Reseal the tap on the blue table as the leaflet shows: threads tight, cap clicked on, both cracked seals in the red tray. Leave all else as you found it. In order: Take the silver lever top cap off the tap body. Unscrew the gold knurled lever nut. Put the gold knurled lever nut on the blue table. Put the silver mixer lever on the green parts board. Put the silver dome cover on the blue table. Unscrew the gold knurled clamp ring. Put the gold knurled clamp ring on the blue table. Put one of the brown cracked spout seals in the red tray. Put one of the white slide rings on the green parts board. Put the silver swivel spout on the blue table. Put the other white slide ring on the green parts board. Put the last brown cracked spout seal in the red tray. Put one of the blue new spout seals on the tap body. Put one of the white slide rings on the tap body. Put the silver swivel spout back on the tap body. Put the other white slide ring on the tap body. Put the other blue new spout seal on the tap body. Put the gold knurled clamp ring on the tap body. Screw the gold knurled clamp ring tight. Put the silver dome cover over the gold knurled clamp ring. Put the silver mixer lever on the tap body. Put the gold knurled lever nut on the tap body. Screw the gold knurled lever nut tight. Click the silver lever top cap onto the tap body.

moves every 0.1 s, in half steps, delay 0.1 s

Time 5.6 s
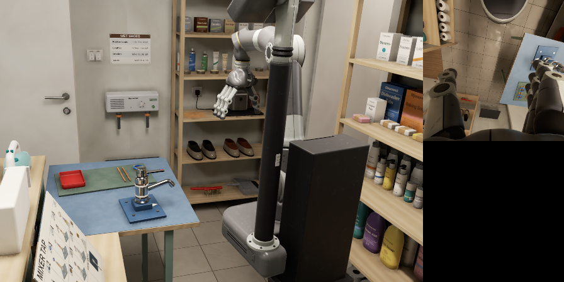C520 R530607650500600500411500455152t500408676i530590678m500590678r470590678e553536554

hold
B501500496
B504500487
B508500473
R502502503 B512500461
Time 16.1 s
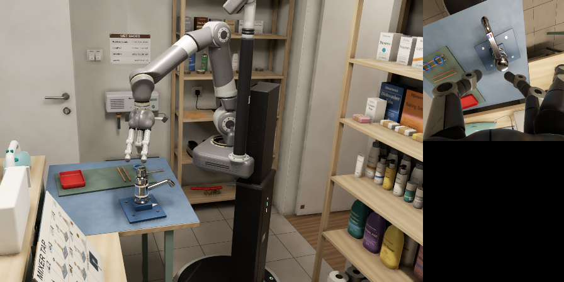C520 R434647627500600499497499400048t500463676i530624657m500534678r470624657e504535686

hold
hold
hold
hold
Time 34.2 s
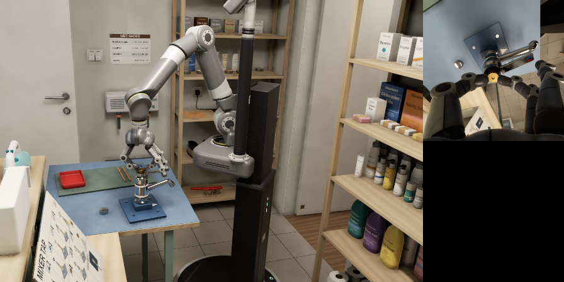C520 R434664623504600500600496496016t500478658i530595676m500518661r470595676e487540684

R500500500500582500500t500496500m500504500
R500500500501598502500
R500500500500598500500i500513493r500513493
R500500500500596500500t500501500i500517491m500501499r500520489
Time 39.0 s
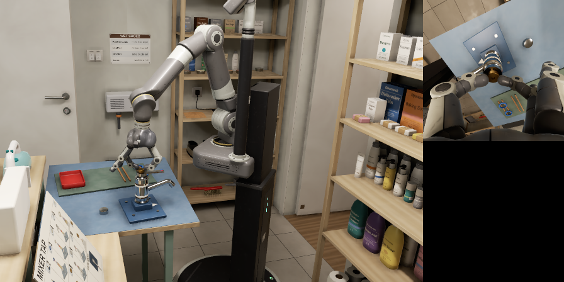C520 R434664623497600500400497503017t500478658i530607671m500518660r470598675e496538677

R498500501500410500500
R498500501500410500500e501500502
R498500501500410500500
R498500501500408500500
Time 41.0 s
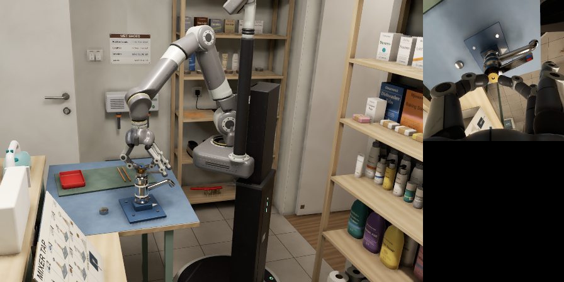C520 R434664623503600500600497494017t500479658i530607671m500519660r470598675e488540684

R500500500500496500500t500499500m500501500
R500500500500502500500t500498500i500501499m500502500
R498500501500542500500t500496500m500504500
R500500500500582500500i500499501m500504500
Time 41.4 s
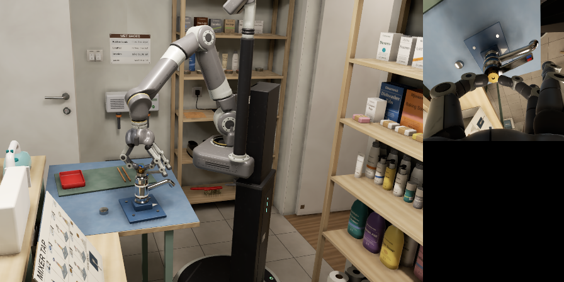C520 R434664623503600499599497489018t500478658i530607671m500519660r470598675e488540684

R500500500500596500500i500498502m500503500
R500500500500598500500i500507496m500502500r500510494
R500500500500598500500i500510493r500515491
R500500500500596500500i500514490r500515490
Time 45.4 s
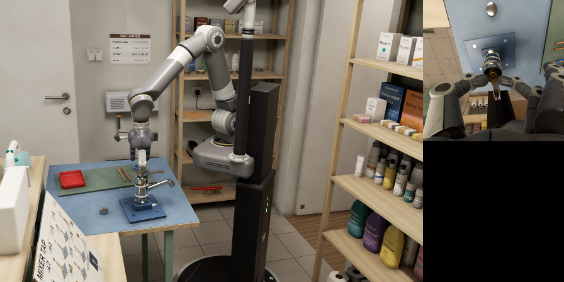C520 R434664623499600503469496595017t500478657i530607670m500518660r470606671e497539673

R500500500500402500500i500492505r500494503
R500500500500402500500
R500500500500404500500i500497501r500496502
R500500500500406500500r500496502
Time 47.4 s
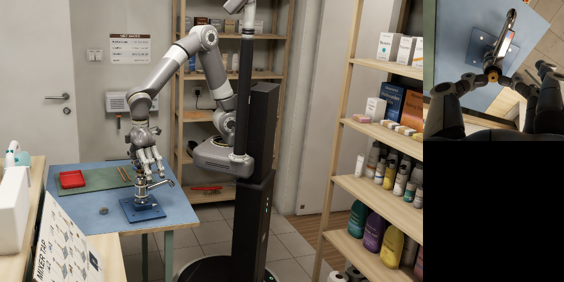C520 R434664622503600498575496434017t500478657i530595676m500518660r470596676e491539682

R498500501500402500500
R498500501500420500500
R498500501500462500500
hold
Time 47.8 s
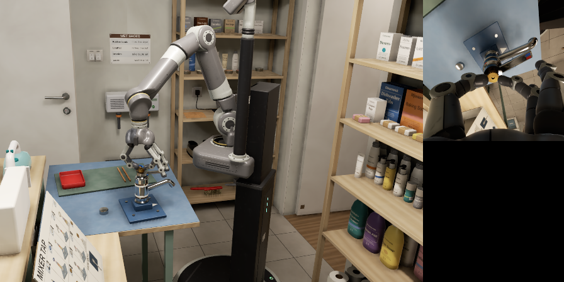C520 R434664623503600500600497492017t500478658i530595676m500518660r470596676e488540683

R498500501500500500500
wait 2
R498500501500498500500t500504498m500492496r500499500
Rt500501500m500499500r500499500
R498500501500496500500t500499500m500501500r500501500
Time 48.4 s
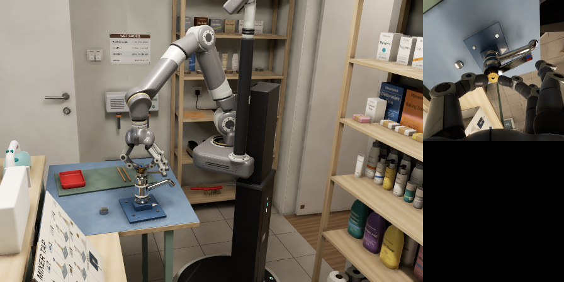C520 R434664623504600500600496494017t500478658i530595676m500518660r470596676e488540683

R498500501500504500500t500497500m500503500r500501500
R498500501500542500500t500496500m500504500
R500500500500582500500
R502500499500598500500i500502499r500502499
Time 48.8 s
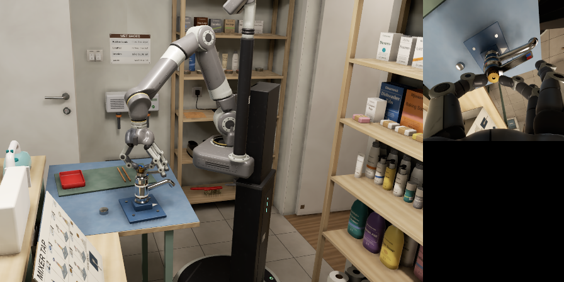C520 R434664623504600499598496482021t500476658i530595676m500521660r470597676e488540683

R502500499500598500500i500515492m500501500r500514492
R501500502500596500500i500520489r500521487
R499500503500596500500i500520488r500520487
R500500500500596500500i500516489r500514490
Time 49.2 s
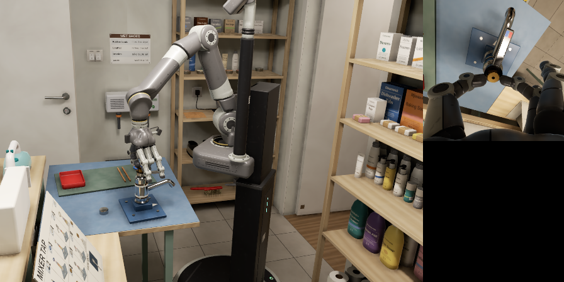C520 R434664623502600497558496419025t500474657i530607670m500523660r470608670e491539682

R500500500500594500500i500510491r500509493
R500498500500592500500i500507494r500505495
R500498500500592500500i500505496r500503497
R500500500500592500500r500504497
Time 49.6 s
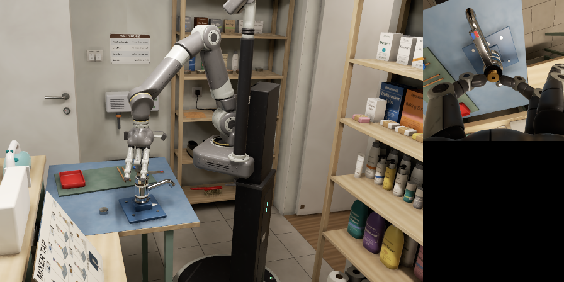C520 R434664623500600497488497401025t500474657i530620661m500523660r470622660e494538680

R500500500500592500500i500503497
R501500502500592500500r500504496
R501500502500592500500
R500500500500590500500i500503497
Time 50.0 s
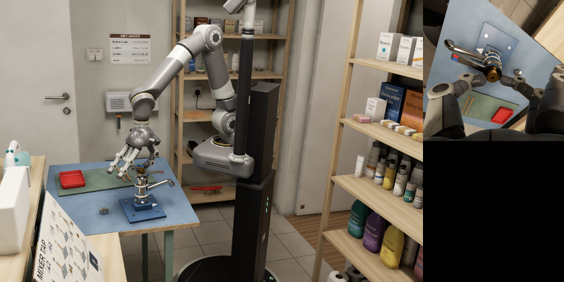C520 R434664623498600498425497434025t500474657i530623659m500523660r470624657e495538679

R500500500500590500500
R503500501500592500500
R503500501500592500500
R500498500500592500500
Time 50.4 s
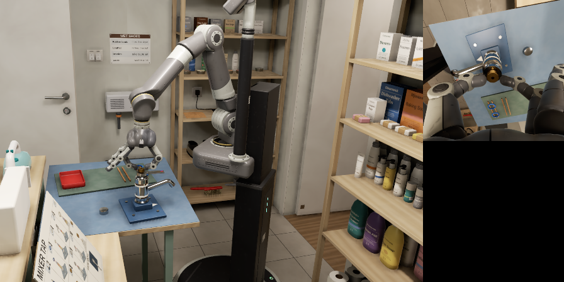C520 R434664623497600500400497500025t500474657i530622659m500523660r470625656e496538677

R499500498500594500500
R500500500501596502500
R500500500501596502500
R500500500500596500500
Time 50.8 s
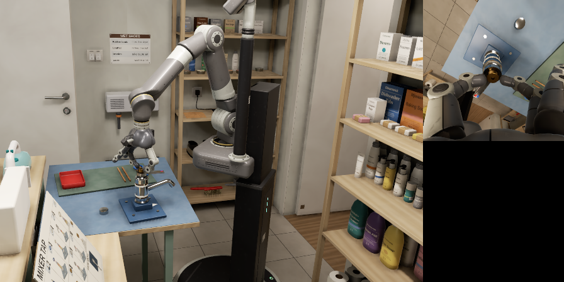C520 R434664623498600503426496567025t500474657i530622659m500523660r470625656e497538675

R500500500500596500500e506502485
R500500500500598500500
R502500499500600500500
R500500500500600500500
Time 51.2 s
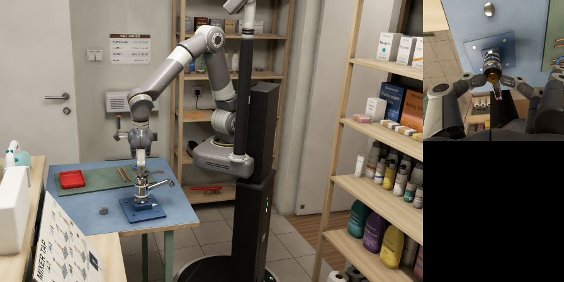C520 R434664623500600504493496600025t500474657i530622659m500523660r470625656e497539672

R500500500500600500500t500505501i500503498m500495500
R500500500500600500500
R501500502500592500500t500505500m500495500
R501500502500554500500t500504500m500498500
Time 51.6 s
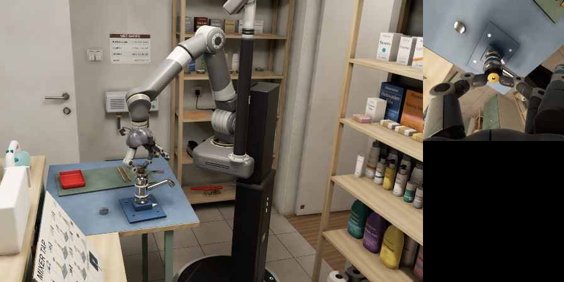C520 R434664623503600503566496575020t500477658i530623658m500520660r470625656e497539670

Rt500499499
R500500500501498502500t500502498i500498502m500494497r500498502
R500500500500488500500t500501498i500494505r500494505
R500500500500450500500t500502498i500493506r500493506
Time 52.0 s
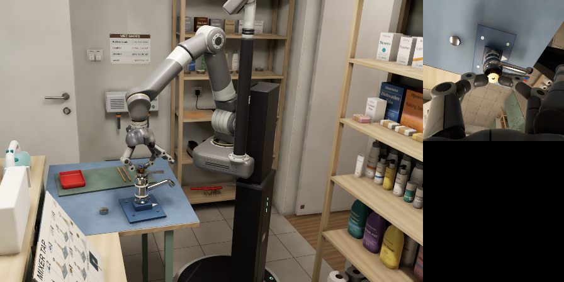C520 R434664623503600502582497557017t500478658i530624657m500519660r470625657e498539670

R500500500500412500500t500503498i500492506m500493497r500492506
R500500500500398500500t500504499i500492506r500493505
R500500500500396500500t500504498i500492505m500492496r500493505
R500500500500398500500t500505498i500493505m500491496r500494504
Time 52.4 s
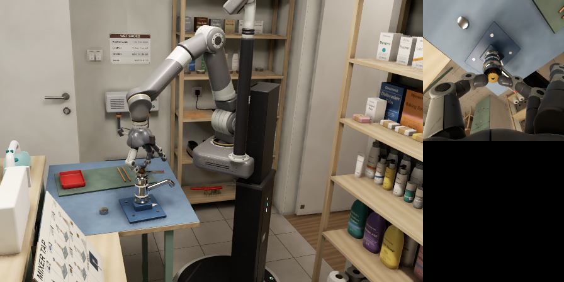C520 R434664623501600503538497592017t500478658i530615664m500518660r470616664e497539671

R500500500500400500500t500506498i500494504r500494504
R500500500500400500500t500506497i500494504m500490495r500494504
R500500500500400500500t500507497i500494503m500489495r500494504
R500500500500402500500i500494503m500488494r500494504
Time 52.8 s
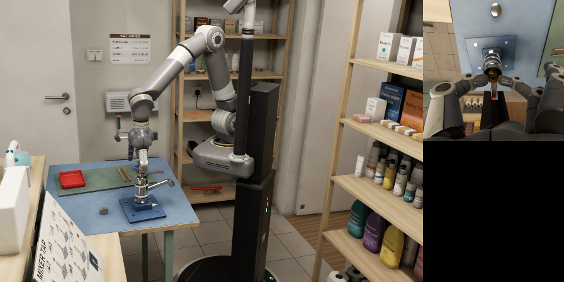C520 R434664623499600503461497592017t500478658i530608669m500518660r470609668e497539673

R500500500500404500500i500495503m500487494r500493504
R500500500500404500500t500508496i500496503m500486493r500494503
R501500502500404500500i500495503r500494503
R501500502500406500500t500509496i500495502m500485493r500495502
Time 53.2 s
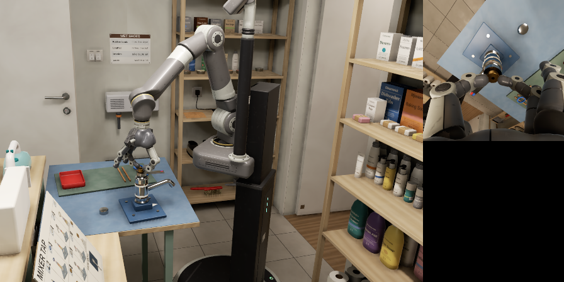C520 R434664623497600501408497539017t500478658i530602673m500518660r470601673e497538676

R500500500500408500500
R499500503500408500500i500497501r500497502
R499500503500408500500
R499502503500410500500
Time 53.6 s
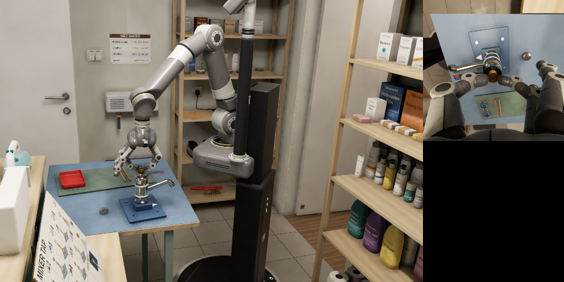C520 R434663622497600499406496467017t500478658i530596675m500518661r470597675e496538678

R499502503500410500500
R498502501500410500500
R498502501500408500500
R498502501500408500500e493500499
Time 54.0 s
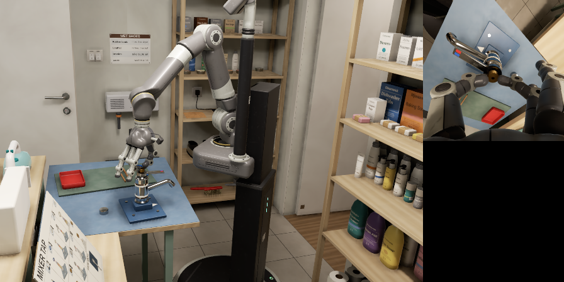C520 R434663622498600497450496413017t500478658i530596676m500518661r470596676e495538680

R498502501500410500500
R498502501500410500500
R498502501500408500500
R498502501500404500500
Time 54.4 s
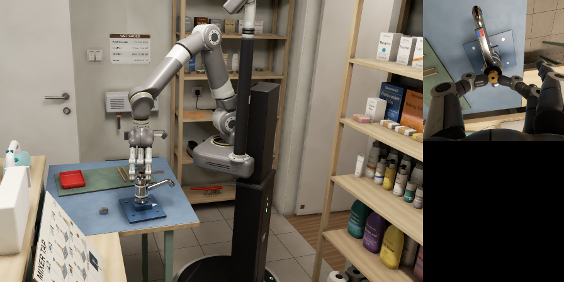C520 R434663622501600496519496402017t500478658i530595676m500518661r470596676e493538680

R498502501500404500500
R498502501500406500500
R497502499501404502500
R497502499501402502500
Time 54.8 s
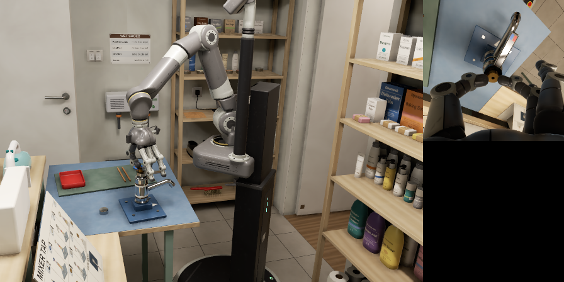C520 R434663623503600497581496441017t500478658i530595676m500518661r470596676e490539682

R497502499500420500500
R497502499500462500500
R497502499500492500500
hold
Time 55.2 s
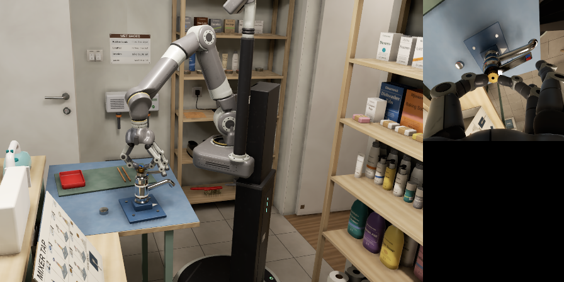C520 R434663623503600499600497493017t500478658i530595676m500518661r470596676e488539683

hold
R500500500500500500500
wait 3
R499502498500498500500t500506497m500490495r500499500
Rt500501499m500497499r500499500
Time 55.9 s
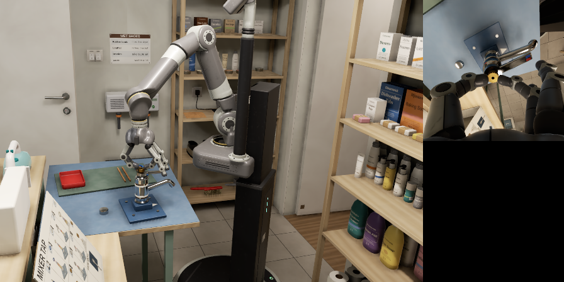C520 R434663623503600499600497493017t500478658i530595676m500518661r470596676e488539683

R497502499500496500500t500499500m500501500r500501500
R497502499500502500500t500497500m500503500r500501500
R497502499500542500500t500496500m500504500
R500500500500582500500t500496500m500504500
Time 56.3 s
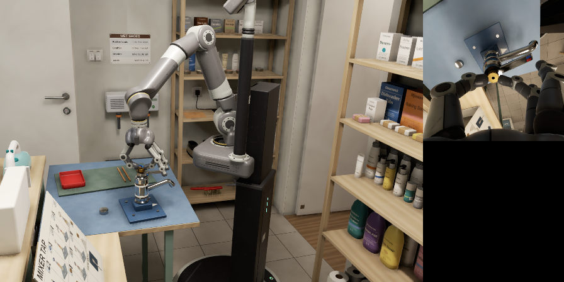C520 R434663623503600499600497494018t500478658i530595676m500519661r470596676e488540683

R502500499500598500500m500503500
R500500500500598500500t500499500i500513493r500513493
R501500502500596500500i500517491r500517490
R501500502500596500500i500517490m500500499r500516490
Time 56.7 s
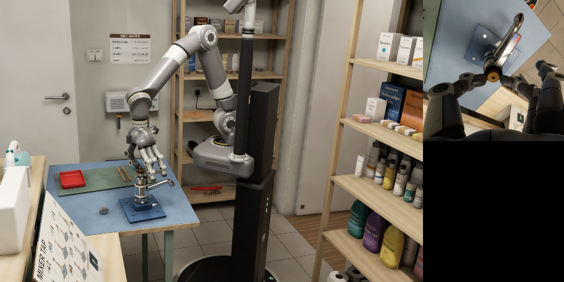C520 R434664622502600497573496431026t500474658i530597675m500523661r470598675e490539682

R500498500500596500500t500501500i500515490r500514490
R500498500500594500500i500513490r500513490
R500500500500592500500i500510492r500510492
R500500500500592500500i500506495r500506495
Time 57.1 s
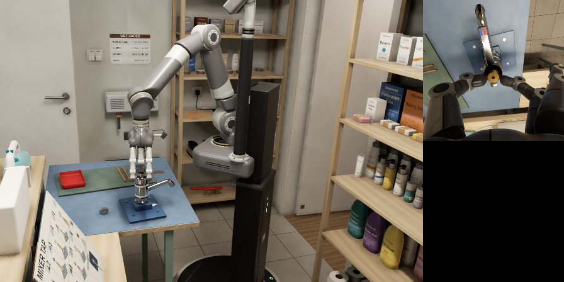C520 R434663623500600497506497400025t500474658i530618662m500523660r470618663e493538681

R500500500500592500500r500503497
R501500502500592500500
R501500502498592501500
R500500500498592501500
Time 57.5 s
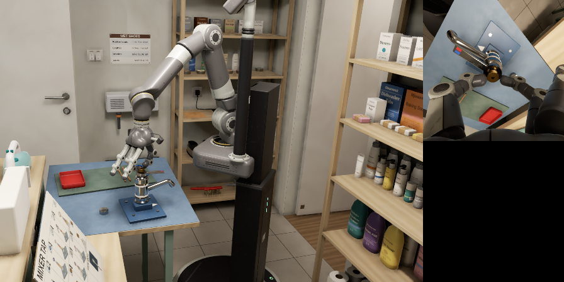C520 R434664623498600498439497421025t500475658i530625657m500523660r470624657e495538679

R500500500500592500500
R500500500500592500500
R502500499500592500500
R503500501500592500500
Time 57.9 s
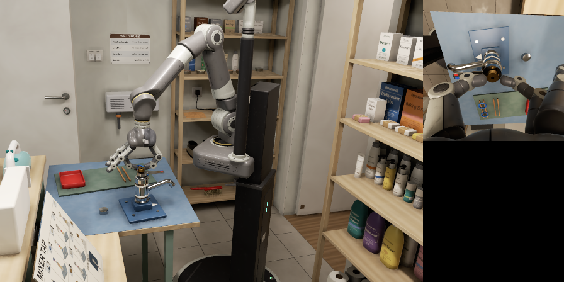C520 R434664623496600499402496482025t500475658i530625657m500523660r470624657e496538677

R501500502500592500500
R500500500500594500500
R500500500498594501500
R500498500498596501500
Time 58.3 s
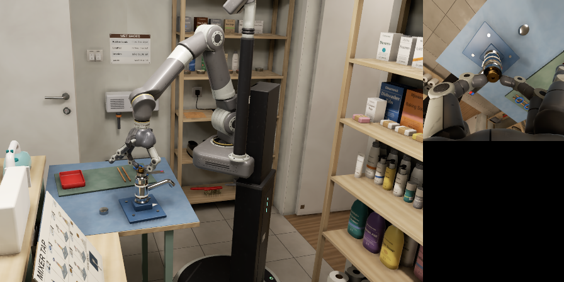C520 R434664623497600502415496552025t500475658i530625657m500523660r470624657e497538675

R500498500500596500500
R500500500500596500500
R500502500500598500500
R500500500500600500500
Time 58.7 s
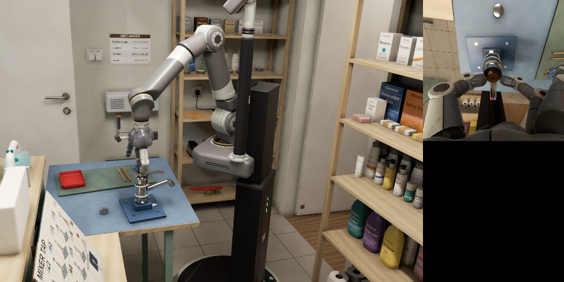C520 R434663623499600503474497597025t500475658i530625657m500523660r470624657e497538674

R500500500500600500500
R500500500500600500500t500505500m500495500e507502487
R500500500500600500500
R502500499500592500500m500495500
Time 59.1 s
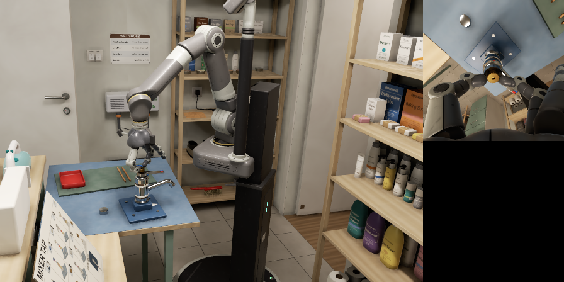C520 R434664623502600503550497586024t500475658i530625657m500522660r470624657e497539671

R500500500500554500500t500504500m500495500
Rt500499499m500499499
R500500500500498500500t500501499i500496503m500496498r500497503
R500500500500488500500t500502498i500493506m500494497r500493506
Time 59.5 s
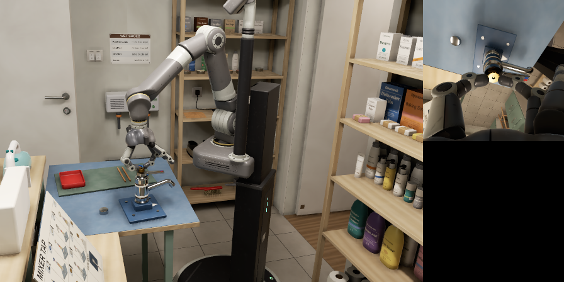C520 R434663623503600502582497557017t500479659i530625657m500519661r470624657e498539670

R500500500500450500500i500493506r500493506
R500500500500412500500t500503498i500492506m500493497r500492506
R500500500500398500500i500492506r500492506
R498500501500396500500i500492506r500492506
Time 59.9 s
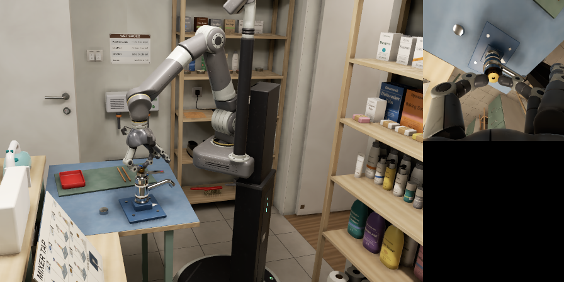C520 R434663623502600503556497583017t500479658i530617663m500519660r470617663e497539671

R498500501500398500500i500492505r500492505
R498500501500398500500i500492505r500492505
R498500501500400500500i500492505r500492505
R500500500500402500500i500492505r500492505
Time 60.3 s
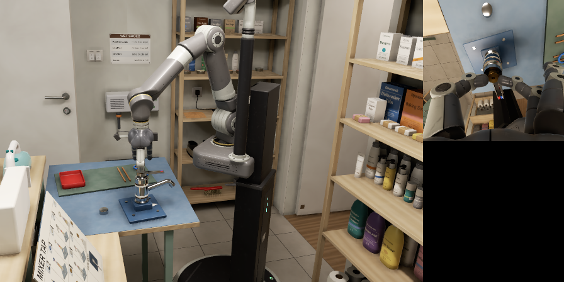C520 R434663623499600503479496598017t500478658i530607670m500519660r470608670e497538673

R500500500500402500500i500493504r500492504
R498500501500402500500
R498500501500404500500i500498500r500496502
R500500500500406500500i500499500r500496502
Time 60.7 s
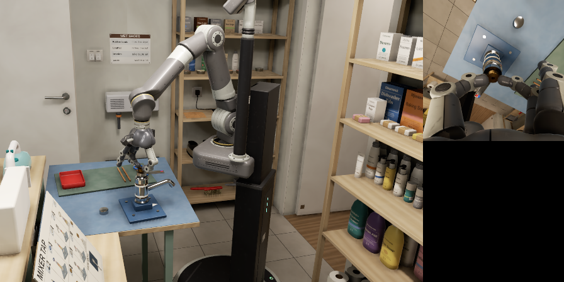C520 R434663623497600502417496555017t500478658i530599675m500518660r470598675e497538675

R500500500500406500500i500498501
R500500500500406500500i500497501
R500500500500408500500
R500500500500410500500
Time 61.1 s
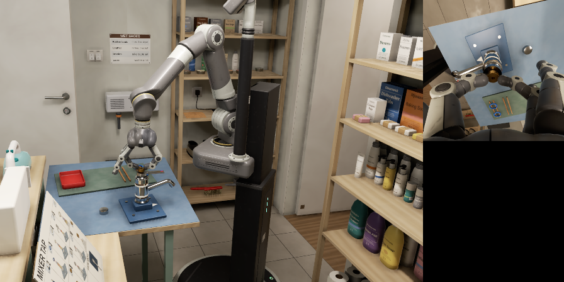C520 R434663623496600499401496484017t500478658i530597676m500518660r470595676e496538678

R500500500500408500500
R500500500500408500500
R500500500500410500500
R500500500500410500500
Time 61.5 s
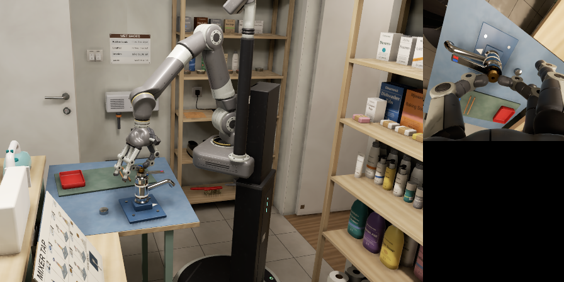C520 R434663622497600497436496423017t500478658i530595676m500518660r470595677e495538679

R501500502500410500500
R499500503500410500500
R498500501500408500500e491502500
R500500500500406500500
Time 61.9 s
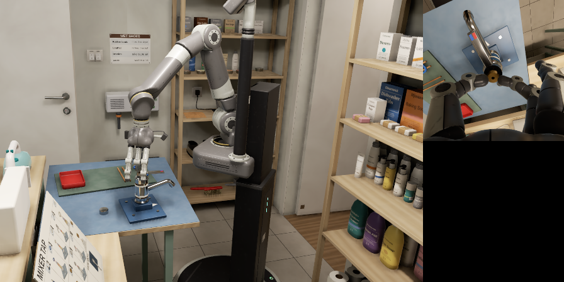C520 R434663623500600496501496400017t500478658i530595676m500518660r470595677e493538681

R500500500501406502500
R498500501501406502500
R500500500500404500500
R500500500500404500500
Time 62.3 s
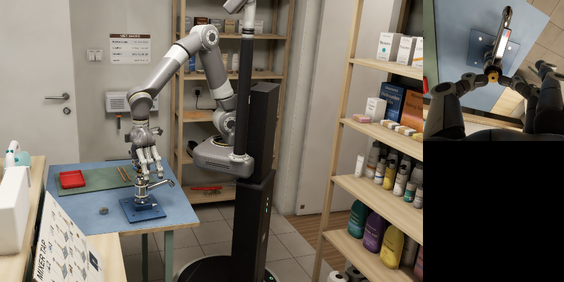C520 R434663623502600497568497427017t500478658i530595676m500518660r470595677e491539682

R498500501500402500500
R500500500500420500500
R500500500500462500500
hold
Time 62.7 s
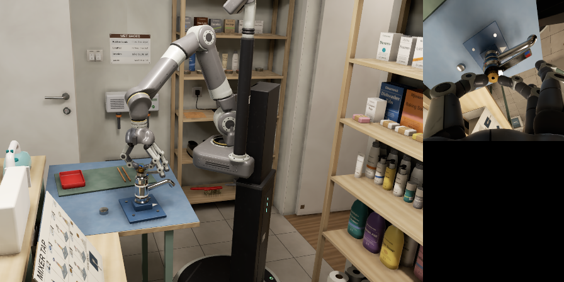C520 R434663623504600499599496489017t500478658i530595676m500518660r470595677e488540684

hold
R500476500
R498454501500502500500
R489448501500514500500
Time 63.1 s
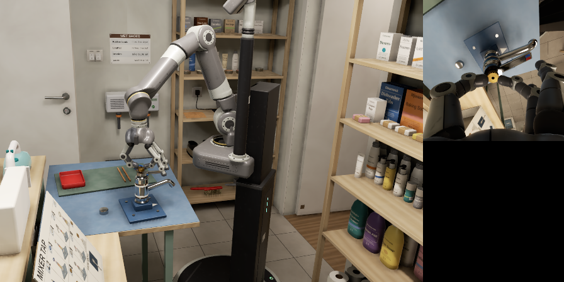C520 R434661623504600499600496493017t500478658i530595676m500518660r470595677e489539684

R478454501500534500500
R459474500500560500500
R447494500502582499500
R441504501501590497500
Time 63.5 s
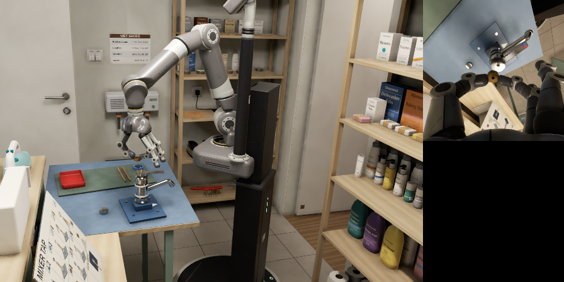C520 R429652623503600498594497467017t500478658i530595676m500518660r470595677e491538684

R438504500500590500500
R441504501501590502500
R443504500500590500500
R445508501498590501500
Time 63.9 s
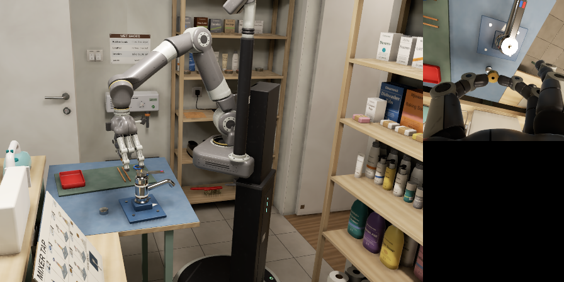C520 R415653623502600497550497413017t500478658i530595676m500518660r470595677e483542682

R448512502499590503500
R456518500501590502500
R459528500500590500500e479516471
R457552501498580501500
